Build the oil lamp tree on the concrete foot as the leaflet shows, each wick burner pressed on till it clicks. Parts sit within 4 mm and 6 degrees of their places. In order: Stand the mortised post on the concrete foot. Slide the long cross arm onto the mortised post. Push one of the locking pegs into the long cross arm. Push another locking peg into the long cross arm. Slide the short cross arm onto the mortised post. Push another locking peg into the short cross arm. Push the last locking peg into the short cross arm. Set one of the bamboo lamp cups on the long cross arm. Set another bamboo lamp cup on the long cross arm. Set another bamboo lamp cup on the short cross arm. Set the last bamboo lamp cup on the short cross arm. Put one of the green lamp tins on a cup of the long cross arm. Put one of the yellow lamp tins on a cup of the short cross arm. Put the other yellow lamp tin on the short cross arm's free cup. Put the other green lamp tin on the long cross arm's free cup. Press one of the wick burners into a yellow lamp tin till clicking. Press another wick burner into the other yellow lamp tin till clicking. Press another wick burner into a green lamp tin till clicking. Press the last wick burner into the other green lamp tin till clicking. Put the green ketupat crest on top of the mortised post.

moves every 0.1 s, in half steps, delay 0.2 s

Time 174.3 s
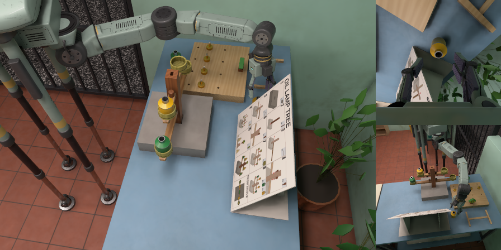C555 R568730450508598480593500536069e477675488

R502552501
R502544501
R500528500
R498518499
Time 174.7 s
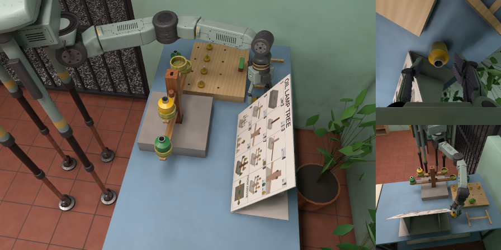C555 R569740450507598480593500536069e478680488

R500508500
hold
hold
R500500500500500500476
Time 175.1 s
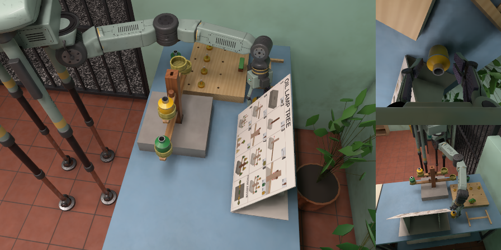C555 R569745450507598480593500536069e478682489

hold
hold
hold
hold
hold
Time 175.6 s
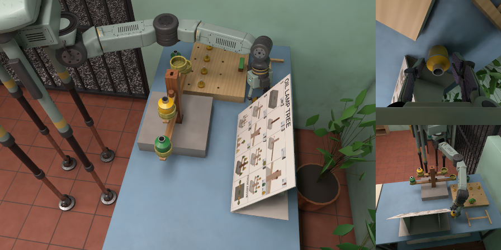C555 R569745450508598480593500536058e478682489

hold
hold
R500486500
R498468499500504500500
R496442500500512500500
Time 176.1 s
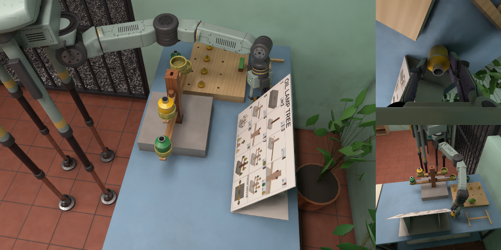C555 R569745450508598480593500536048e478682489

R492422502502518501500
R483408501502524501500
R471400501500526500500
R457404505500526500500
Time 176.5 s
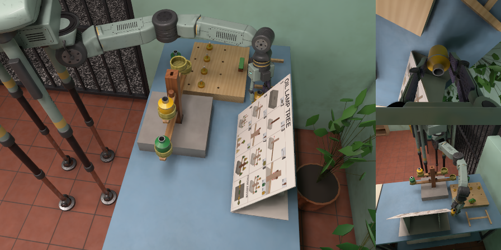C555 R568733450506598480596500529048e478677488

R448412506502526501500
R436420506501528503500
R426426507499528502500
R420434508499526502500
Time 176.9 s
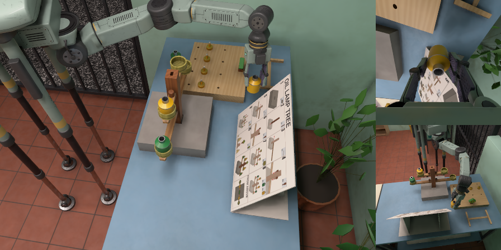C555 R559712451502598480600499510048e474666495

R417438506501526503500
R414438504501528503500e470478547
R412438503501528503500
R412440503501528503500
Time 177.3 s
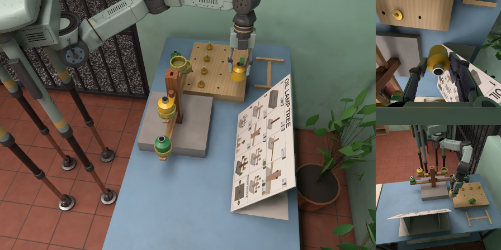C555 R542697452498598481599500489048e467658508

R412440503499528502500
R411440501499526502500
R411442501501526503500
R412444499501528503500
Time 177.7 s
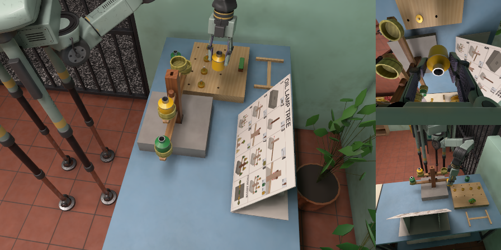C555 R523684453494598482595500469048e459653517

R412446499501526503500
R412454499499526502500
R417466499499524502500e478494522
R437492500501518503500e487508518
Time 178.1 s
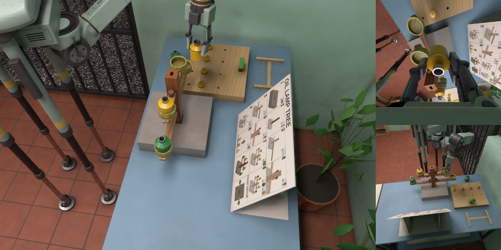C555 R504671453491598484587500451048e452647522

R462516498501512503500
R484524500
R496518500499502502500
R500510500
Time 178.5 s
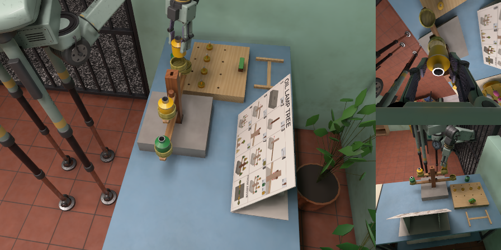C555 R491668453489598486580500439048e448647527

hold
hold
hold
hold
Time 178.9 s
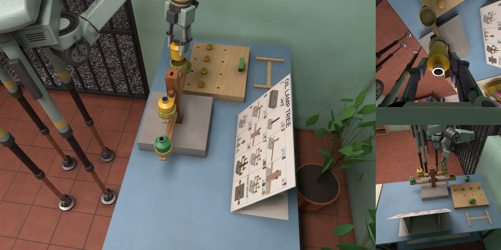C555 R490671453488598486578501438048e448649527

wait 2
R498514499
R498526499500502500500
R498530499
R499528502
R499528502
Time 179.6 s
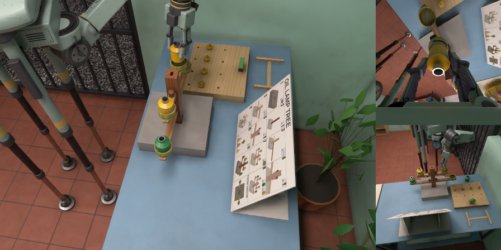C555 R489674453488598486578501438048e448650528

R499528502
R500526500
R500520500
R500510500
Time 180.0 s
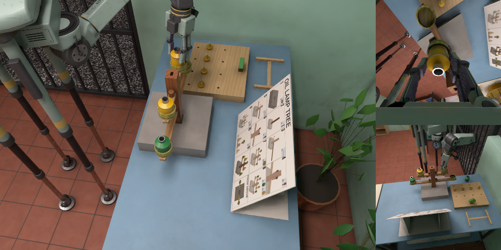C555 R489680453488598486578501437048e448653530

hold
hold
hold
hold
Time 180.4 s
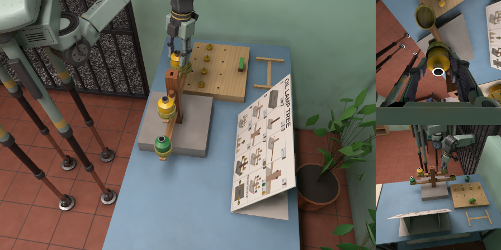C555 R489683453488598486578501437048e448655531

hold
hold
R500500500500500500513
hold
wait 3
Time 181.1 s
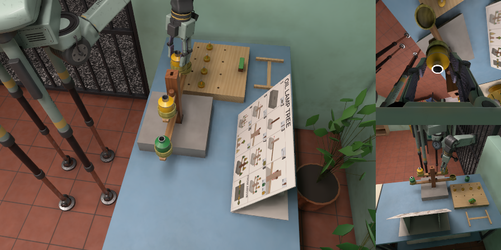C555 R489683453488598486578501437054e448655531

hold
hold
hold
R503486502
R504472505
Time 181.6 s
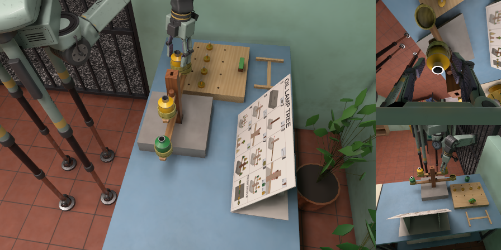C555 R489683453488598486578501437061e448655531

R504464505
R506468506501500498508
R516484516
R529506529503500499500e492494505
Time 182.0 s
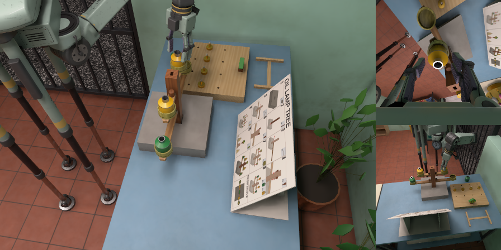C555 R490677454488598486578501437061e448652530

R542528546504500498500e484492511
R546542560505500496500
R532552575505500496500
R513560587505500496500e455518545
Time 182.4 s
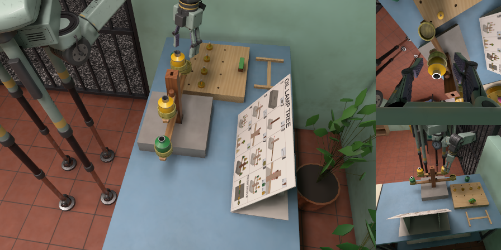C555 R497680461489599488578501437069e446650530

R494560592505500496500e434508552
R481556591503500495500e430514551
R473556589505500496500e431526550
R468558588505500496500e430534547
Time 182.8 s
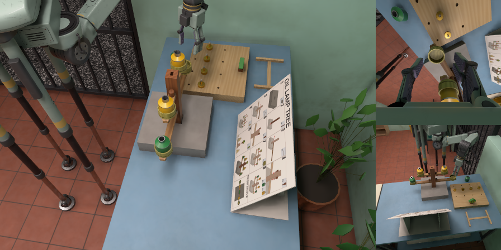C555 R499693480492599491578501437069e437654539

R467556587506500494500e428536543
R466552584505500496500e421516535
R463556585505500496500e416502527
R463560585507500497500e420512525
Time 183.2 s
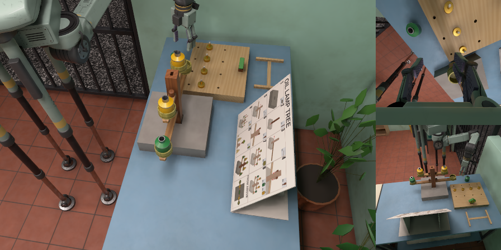C555 R492705499496600495578500437069e421661549

R465564582505500496500e429528521
R469568572505500496500
R477564549
R488556528504500498500
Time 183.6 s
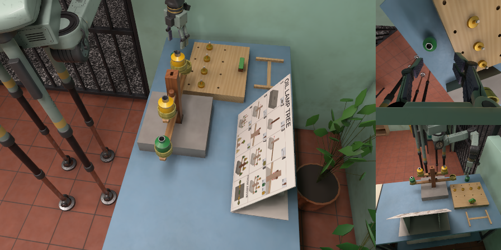C555 R484719518499600498578500437069e404664555

R496540511
R498522503
R500510500
hold
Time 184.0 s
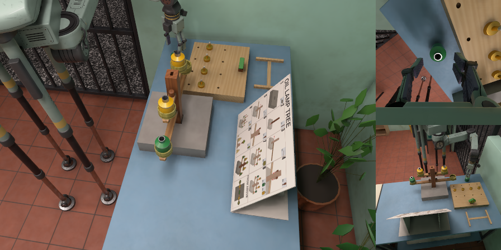C555 R481729523500600500578500437069e397670557

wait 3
R500500500
hold
hold
R500510500
R499524502
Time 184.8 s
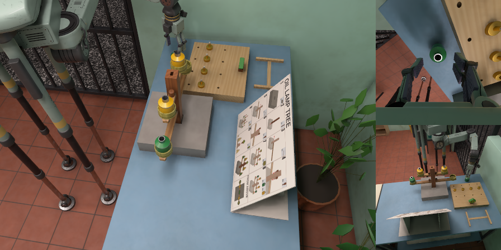C555 R481730523500600500578500437069e397671557

R499540502
R499550502
R500550500
R500542500
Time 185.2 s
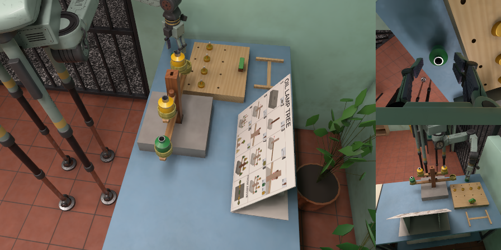C555 R481737523500600500578500437069e397673557

R500530500
R500518500
hold
R500502500
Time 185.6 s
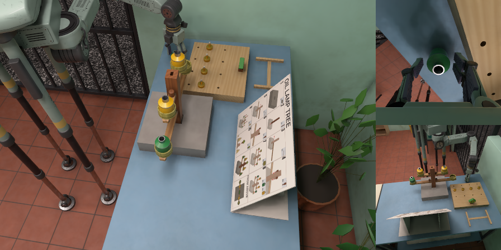C555 R481745523500600500578500437069e397677557

R500500500500500500476
hold
hold
hold
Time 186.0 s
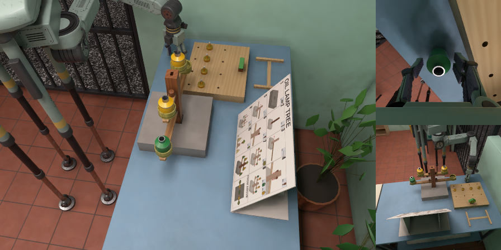C555 R481746523500600500578500437067e397678557

hold
hold
hold
hold
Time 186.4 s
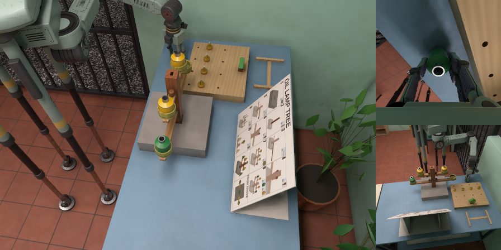C555 R481746523500600500578500437047e397678557

R500486500
R501470498
R506448490502500501500
R512430479e522468494
R519418467e530464492
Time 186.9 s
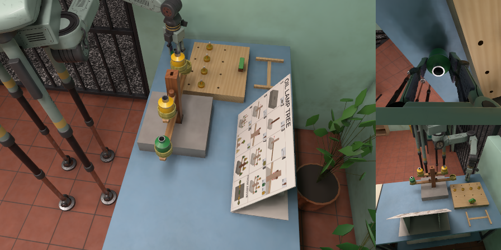C555 R481741523500600500578500437047e397676557

R525414459
R527414451
R527416446
R525422443501500498500
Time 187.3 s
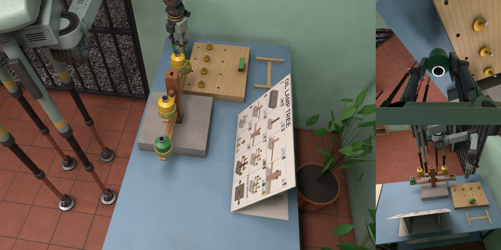C555 R486723515500600501578500437047e404668556

R523424434
R521430426502500501500
R515440420
R509452415
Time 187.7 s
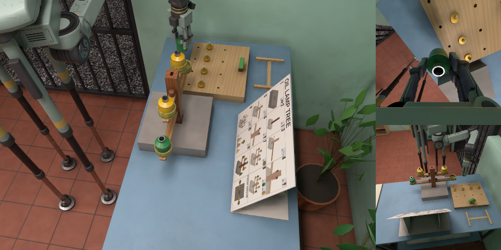C555 R491706502500600501578501437047e414657551

R506460413e550472467
R501470419501500498500e545478468
R500480430
R499492451
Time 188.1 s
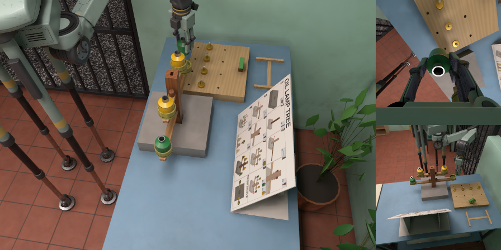C555 R493696483500600502578501437047e426649543

R501500468
R501510487
R500514496
R500510500
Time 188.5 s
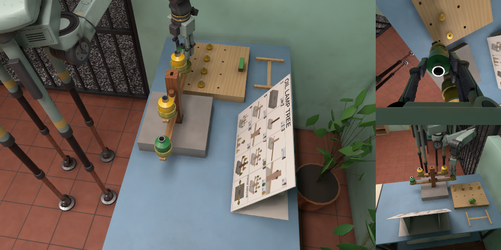C555 R493694473500600503578501437047e432645538

hold
hold
hold
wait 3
R500512500
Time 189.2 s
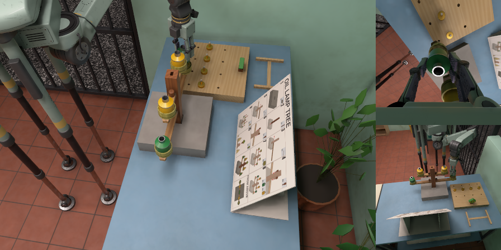C555 R493696473500600502578501437047e433646538

R500526500
R499530502501500498500
R497528501
R498528499
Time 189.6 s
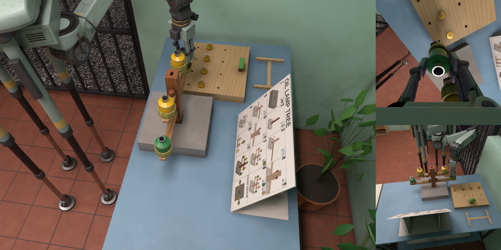C555 R493700473501600503578501437047e433647538

R500528500
R502524501
R502520501
hold
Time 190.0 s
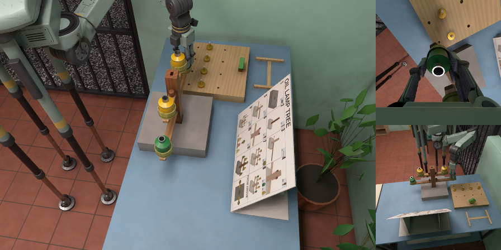C555 R493706473501600503578501437047e433649539

hold
R498500499
hold
R500500500
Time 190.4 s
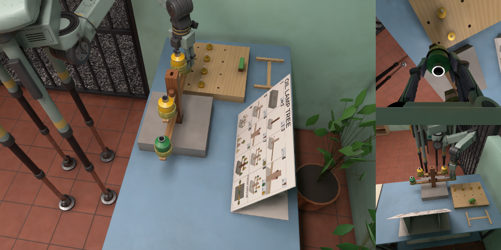C555 R493708473501600503578501437047e433651540

hold
hold
R500500500500500500514
hold
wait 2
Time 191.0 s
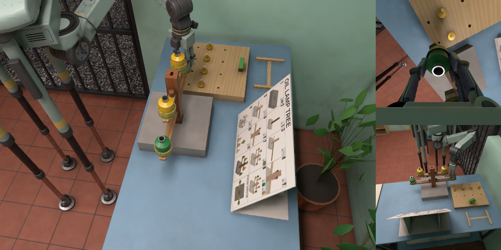C555 R493708473501600503578501437047e433651540

hold
hold
hold
R500484500
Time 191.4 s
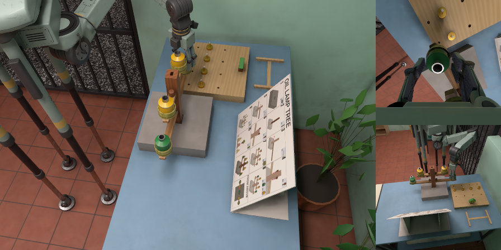C555 R493708473501600503578501437061e433651540

R500468500
R500448500500502500500
R504434500500504500461
R517436503499508502500
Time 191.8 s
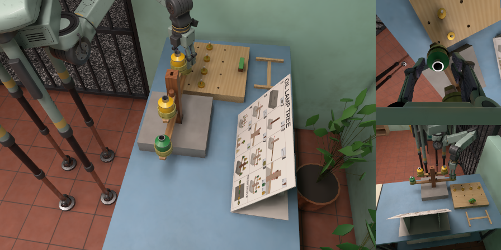C555 R493704473501600503578501437061e433649539

R535452504499510502500
R554492507499512502500
R564536510498512499500e541534490
R559572510498514499500
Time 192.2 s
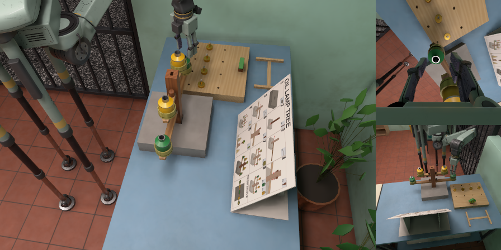C555 R497691474501600502575501433049e434645536

R546594509498516499500
R530604504500516500500
R518604501500514500500
R509592501498512499500
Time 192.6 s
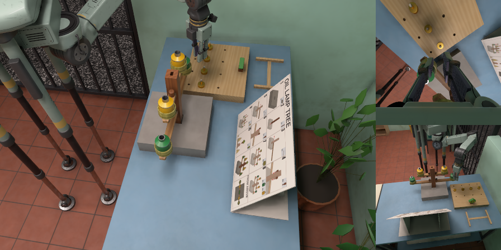C555 R509704476500600501567500426022e442654535

R503570502498508499500
R500544500
R498526499500502500500
R500510500
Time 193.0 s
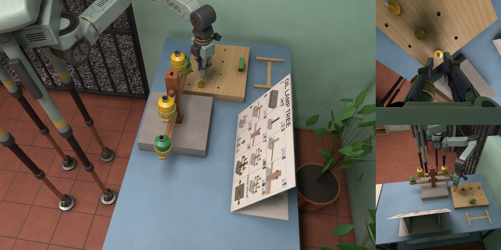C555 R512724476500600500560500420022e445663537

hold
hold
hold
hold
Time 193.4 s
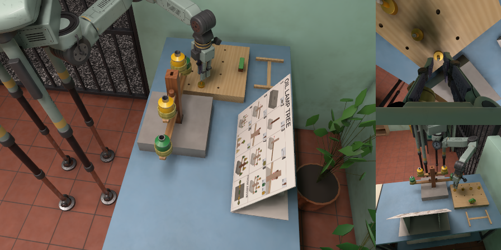C555 R512727476500600500559500420022e445665537

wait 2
R498514499
R498528499
R500542500
R500546500
R500536500
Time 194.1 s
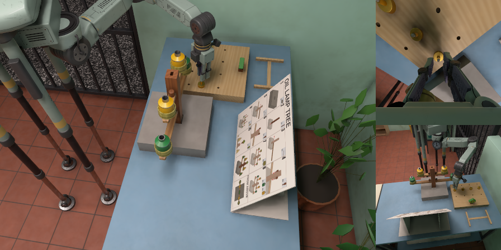C555 R511730476500600500559500420022e445666537

R500522500
R500510500
hold
hold
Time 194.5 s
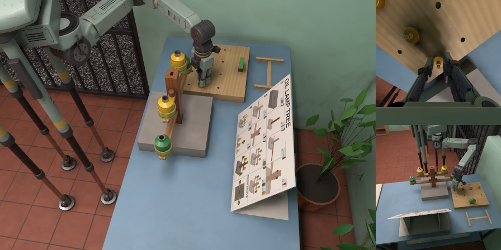C555 R512738476500600500560500420022e445670537

R500500500501500498478
hold
R500500500500500500500
hold
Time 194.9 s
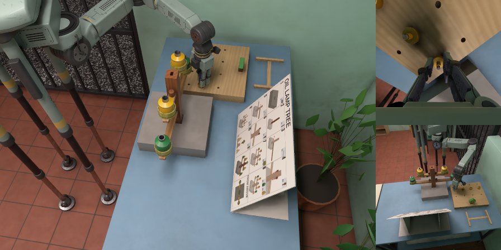C555 R512738476500600500560500420022e445670537

hold
hold
hold
hold
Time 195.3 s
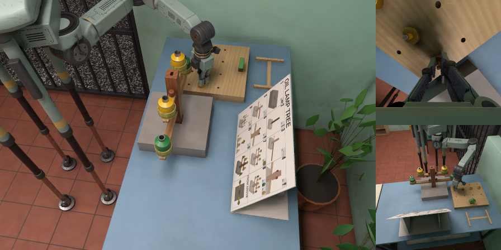C555 R512738476500600500560500420009e445670537

hold
hold
R500486500
R500470500
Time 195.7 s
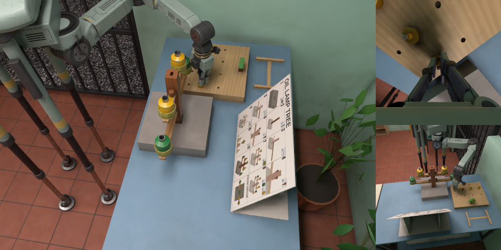C555 R512738476500600500560500420009e445670537

R500456500
R499446497e499484497
R501432487500498500500e502474492
R502422473500494500500
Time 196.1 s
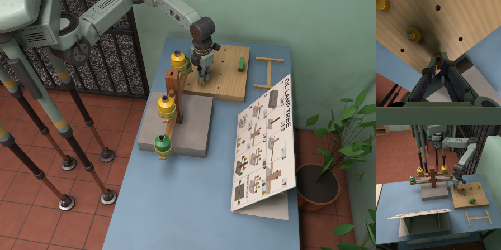C555 R511733476500600500559500420009e445667537

R502416457500492500500
R503412444499494502500
R505414438500494500500
R504416435500492500500
